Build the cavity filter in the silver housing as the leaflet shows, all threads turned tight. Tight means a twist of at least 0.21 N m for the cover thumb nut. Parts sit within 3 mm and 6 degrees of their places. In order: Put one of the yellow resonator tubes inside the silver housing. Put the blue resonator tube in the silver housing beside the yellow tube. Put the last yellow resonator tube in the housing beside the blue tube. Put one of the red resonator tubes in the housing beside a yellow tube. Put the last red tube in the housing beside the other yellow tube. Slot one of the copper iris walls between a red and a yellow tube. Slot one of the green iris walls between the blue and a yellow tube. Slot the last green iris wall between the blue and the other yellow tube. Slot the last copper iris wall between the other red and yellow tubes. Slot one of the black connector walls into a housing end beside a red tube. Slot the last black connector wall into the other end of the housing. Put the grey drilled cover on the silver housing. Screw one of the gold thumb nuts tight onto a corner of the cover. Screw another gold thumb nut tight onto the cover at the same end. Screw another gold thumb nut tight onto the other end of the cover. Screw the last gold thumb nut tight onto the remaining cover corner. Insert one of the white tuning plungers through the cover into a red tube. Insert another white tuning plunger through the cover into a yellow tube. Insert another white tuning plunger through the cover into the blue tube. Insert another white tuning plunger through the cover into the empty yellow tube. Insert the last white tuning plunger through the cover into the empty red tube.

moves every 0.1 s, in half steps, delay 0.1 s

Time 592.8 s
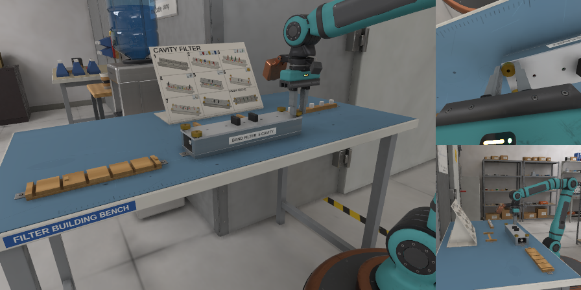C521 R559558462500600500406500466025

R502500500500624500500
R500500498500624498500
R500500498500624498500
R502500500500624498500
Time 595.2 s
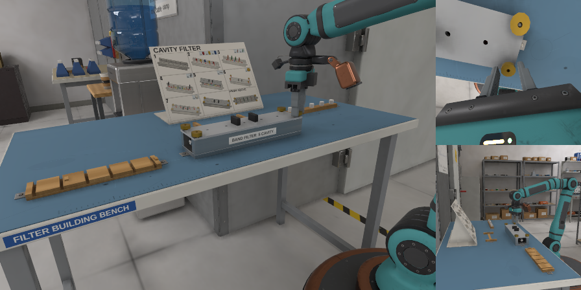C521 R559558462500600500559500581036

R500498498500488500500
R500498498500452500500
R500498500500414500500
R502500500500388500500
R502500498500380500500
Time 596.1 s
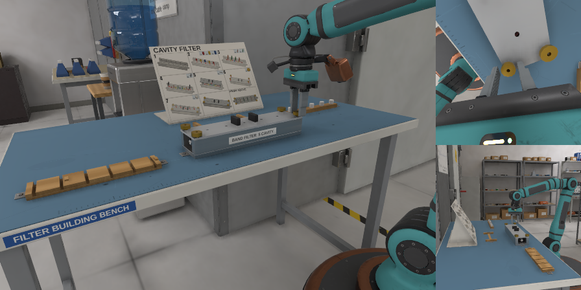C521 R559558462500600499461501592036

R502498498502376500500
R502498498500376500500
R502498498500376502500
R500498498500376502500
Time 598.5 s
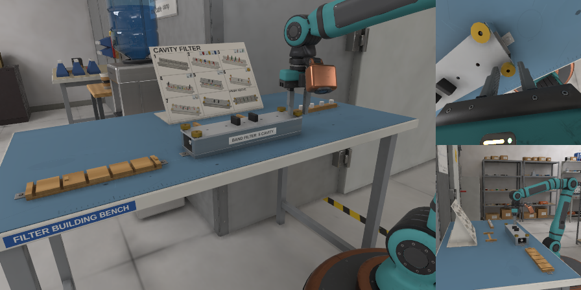C521 R559558462499600500599501516036

hold
hold
hold
R502498498500508500500
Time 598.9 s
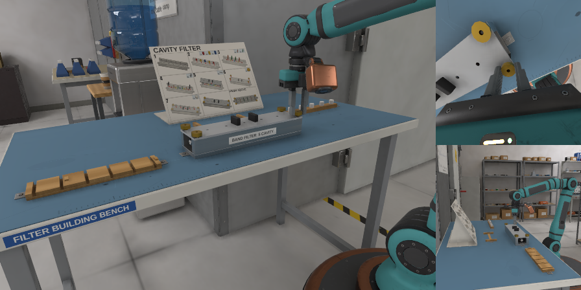C521 R559558462500600500599500516025

R502498498500544500500
R502498498500584500500
R502498498500612500500
R502498498500622500500
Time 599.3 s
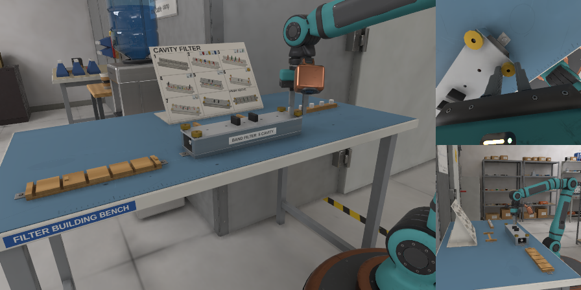C521 R559558462500600500599500484025

R502498498500624500500
R502498498500624500500
R502498498500624500500
R502498498500624500500
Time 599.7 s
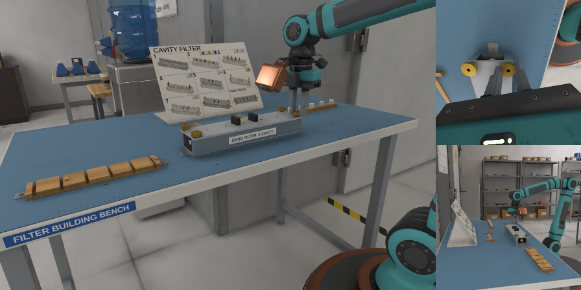C521 R559558462500600500559500419025

R502498498500624500500
R502498498500624500500
R502498498500624500500
R502498498500624500500
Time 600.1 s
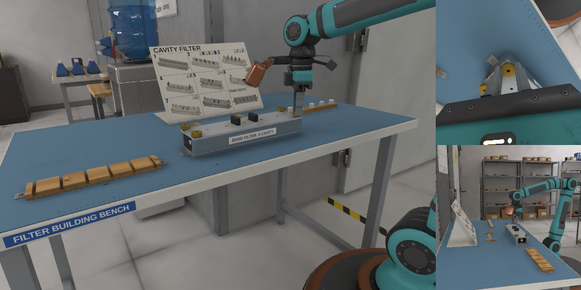C521 R559558462500600500484500401025

R502498498500624500500
R502498498500626498500
R502498498500626498500
R502498498500624498500
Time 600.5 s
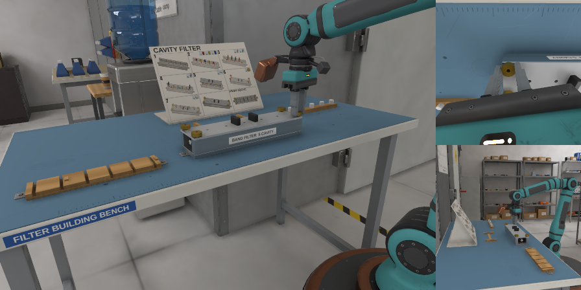C521 R559558462500600500419500442025

R502498498500624500500
R502498498500624500500
R502498498500624500500
R502498498500624500500
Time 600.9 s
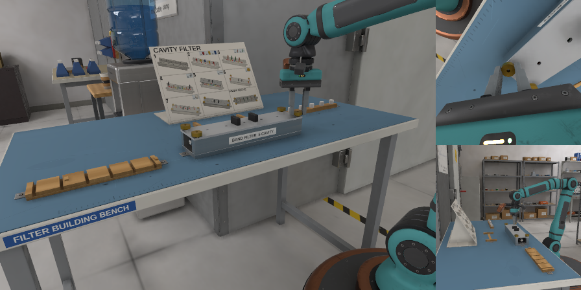C521 R559558462500600500401500516025

R502498498500624500500
R502498498500624500500
R502498498500624500500
R502498498500624500500
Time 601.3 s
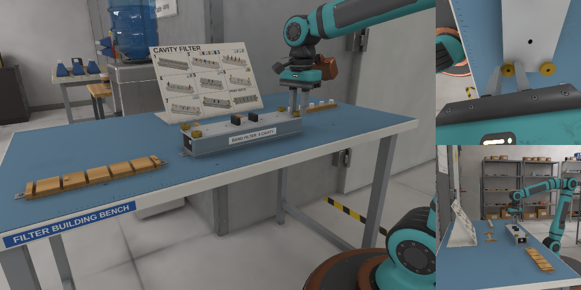C521 R559558462500600500442500581025

R500498498500624500500
R500498498498624500500
R500498498498624500500
R502498498500618500500
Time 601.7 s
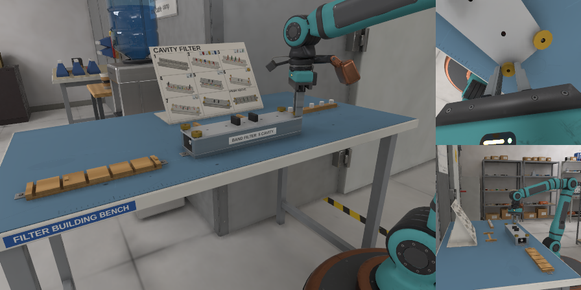C521 R559558462500600500516500599025

R502498498500580500500
R502498498500540500500
hold
hold
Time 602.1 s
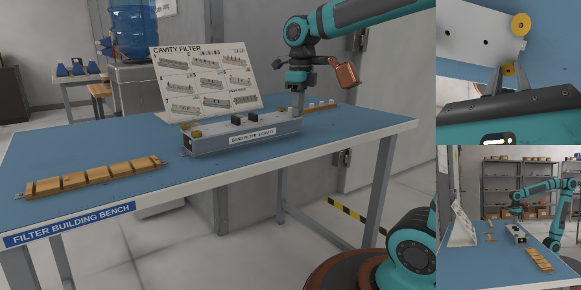C521 R559558462500600500558500581025

hold
R500498498500500500511
hold
hold
hold
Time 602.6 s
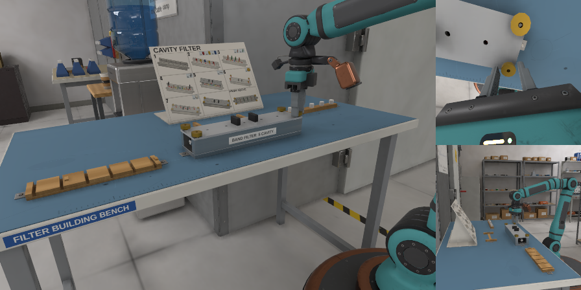C521 R559558462500600500558500581036

R502498500500492500500
R502498500500456500500
R502498498500414500500
R500500498500386500500
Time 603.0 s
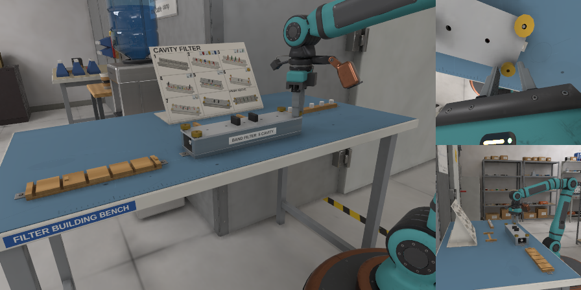C521 R559558462500600500545500589036

R500500498500376500500
R500498498500376500500
R502498498500376500500
R502498498500376500500
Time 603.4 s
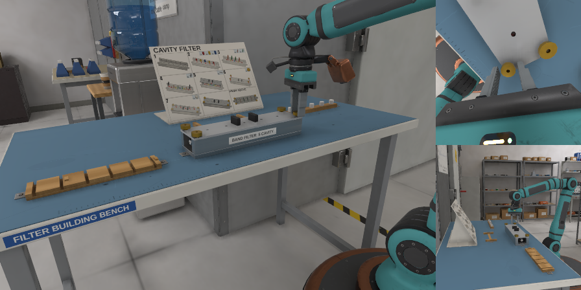C521 R559558462500600499470501596036

R502498498502376500500
R500498498502376502500
R500498498500376502500
R502498498500376500500
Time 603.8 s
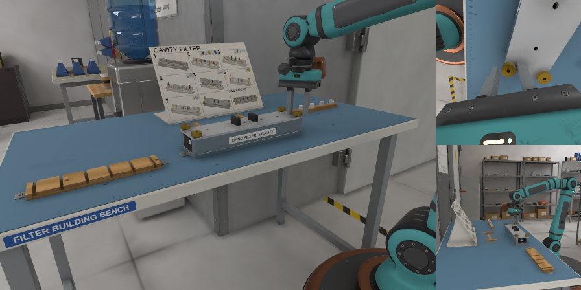C521 R559558462500600500412500547036

R502498500500376500500
R502498498500376502500
R500498498500376502500
R500498498500376502500
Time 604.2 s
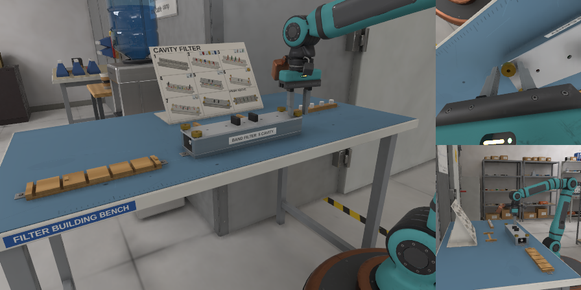C521 R559558462500600500404500470036

R500498500500376500500
R502498500500376500500
R502498498500376500500
R502498498500376502500
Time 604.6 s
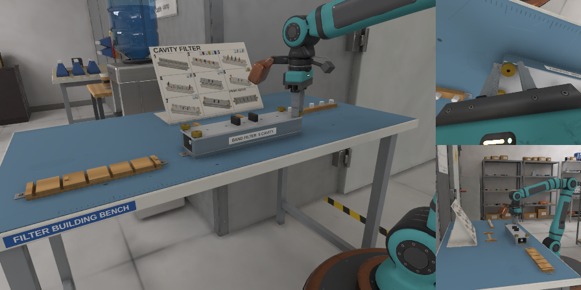C521 R559558462501600500453500412036

R500498498500376502500
R500498500500376500500
R500498500500376500500
R500498498500376500500
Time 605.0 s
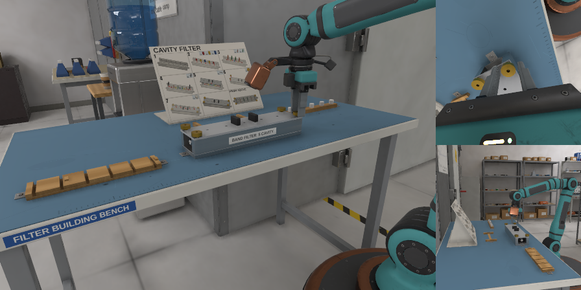C521 R559558462500600501530501404036

R502498498498376500500
R502498498500376498500
R500498500500376498500
R500498498500376500500
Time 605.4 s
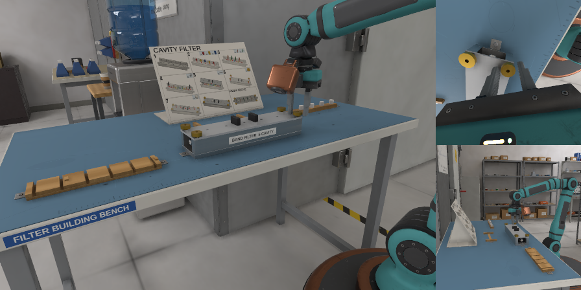C521 R559558462500600500588500453036

R500498498500384500500
R502498498500420500500
R502498498500460498500
hold
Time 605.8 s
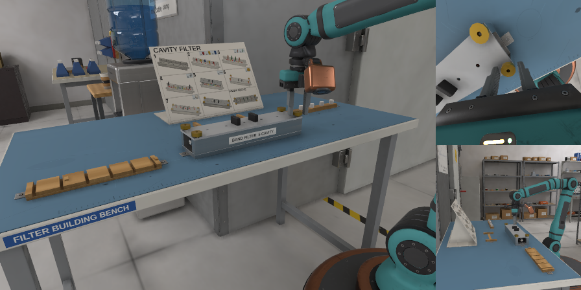C521 R559558462499600500599501515036

R500498498500500500464
hold
hold
R500498500500500500500
R500498500500508500500
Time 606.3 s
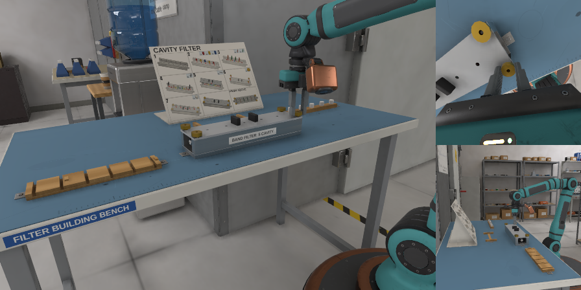C521 R559558462500600500599500517025

R500498500500544500500
R500498500500586500500
R502498500500614500500
R502498500500622500500
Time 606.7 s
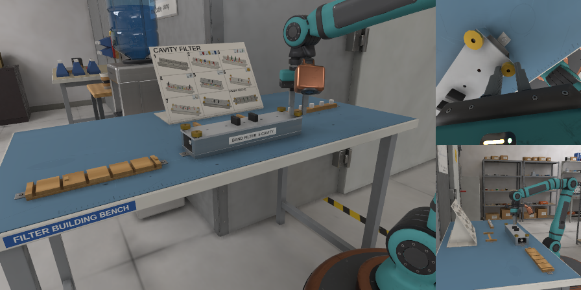C521 R559558462500600500599500484025

R502498498500624500500
R502498498502626500500
R502498498502626500500
R502498498502626500500
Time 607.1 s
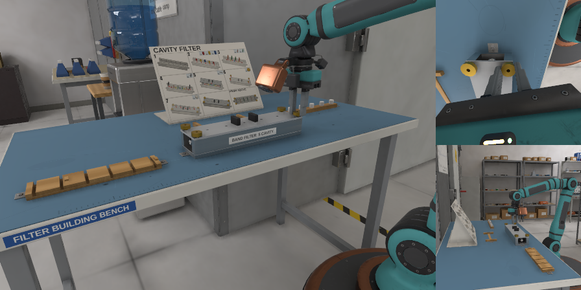C521 R559558462500600500559500419025

R502498500500624500500
R502498500500624500500
R502498498500624500500
R502498498500624500500
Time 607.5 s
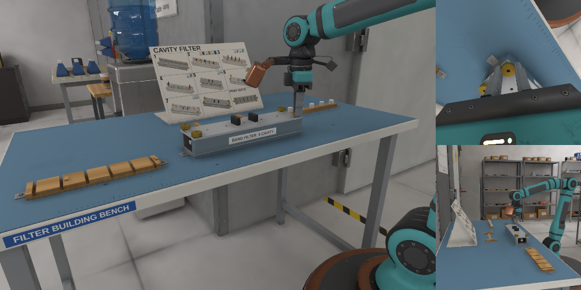C521 R559558462500600500484500401025

R502498498500624500500
R502498498500624500500
R502498498500624500500
R502498498500624498500
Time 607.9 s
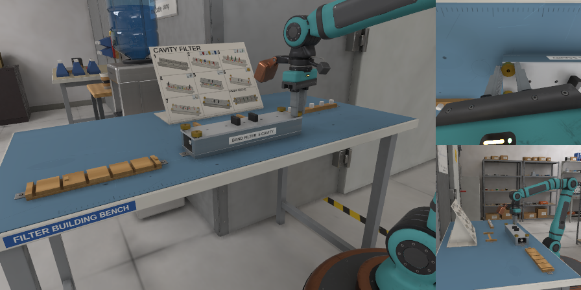C521 R559558462500600500419500441025

R502498498500624498500
R502498498500624500500
R502498498500624500500
R502498498500624500500
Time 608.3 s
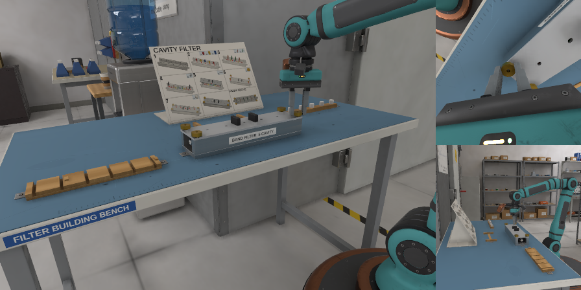C521 R559558462500600500401500516025

R502498498500626500500
R502498498500626500500
R502498498500624500500
R500498498500624500500
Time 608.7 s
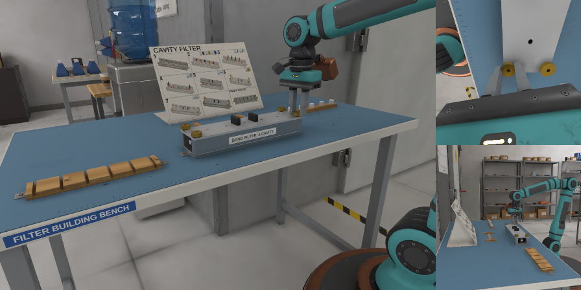C521 R559558462500600500442500581025

R500498498498624500500
R500498498498624500500
R500498498500624500500
R500498498500618500500
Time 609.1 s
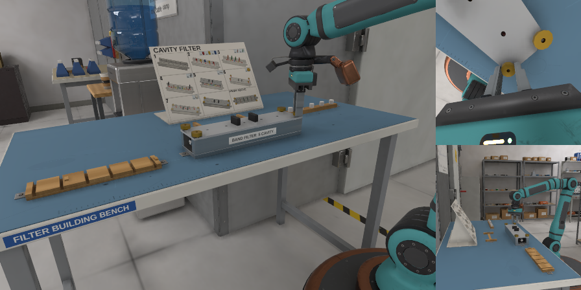C521 R559558462500600500516500599025

R500498498500580500500
R500498498500538500500
hold
hold
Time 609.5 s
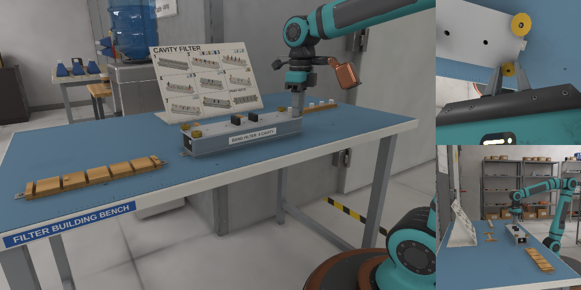C521 R559558462500600500558500582025

hold
R500498498500500500511
hold
hold
hold
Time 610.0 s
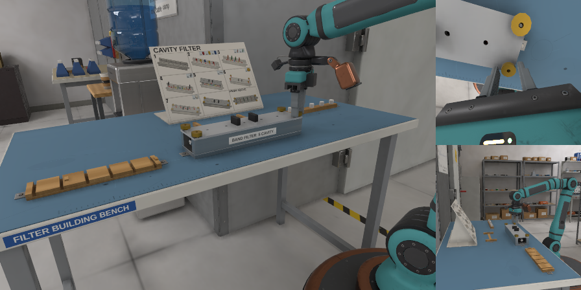C521 R558558462500600500558500582036

R502498500500478500500
R502498500500436500500
R502498498500398500500
R502498498500380500500
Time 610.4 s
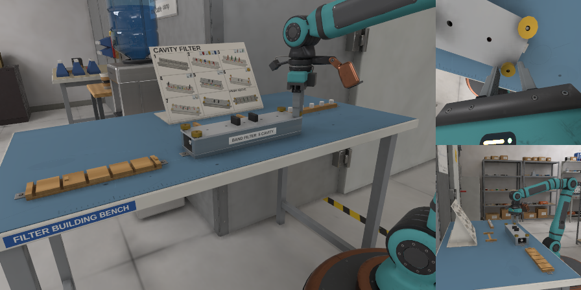C521 R559558462500600500537500593036

R500498498500376500500
R500498498500376500500
R500498498500376500500
R502498498500376500500
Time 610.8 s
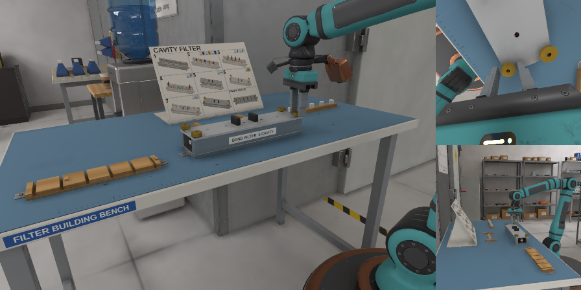C521 R559558462500600500462500592036

R502498498500376500500
R502498498500376500500
R500498498500376502500
R500498498500376502500
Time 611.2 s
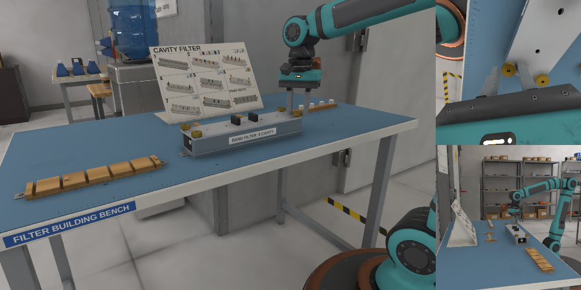C521 R559558462501600499408501538036

R502498498500376502500
R502498498502376502500
R502498500500376502500
R500498500500376500500
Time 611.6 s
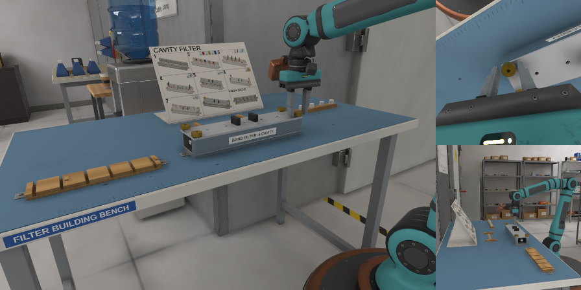C521 R559558462500600500408500462036

R500500500500376500500
R500500498500376500500
R502498498500376502500
R502498498500376500500
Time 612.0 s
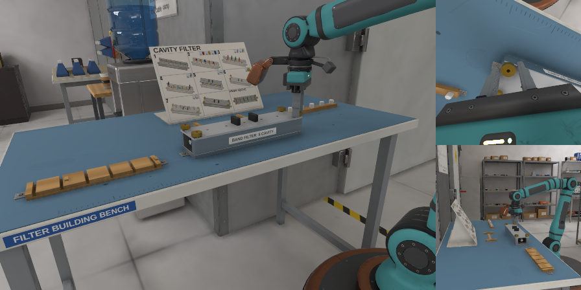C521 R559559462501600500462500408036

R502498498500398500500
R500498498500440500500
hold
hold
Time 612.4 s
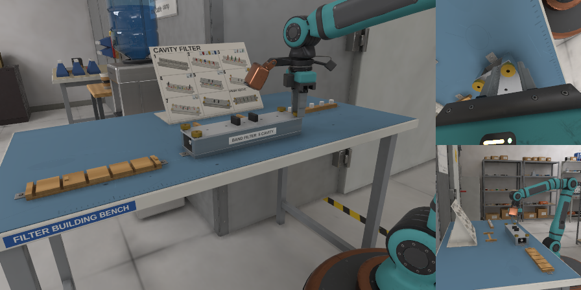C521 R559558462500600501517501401036

R502498500500502500464
hold
hold
hold
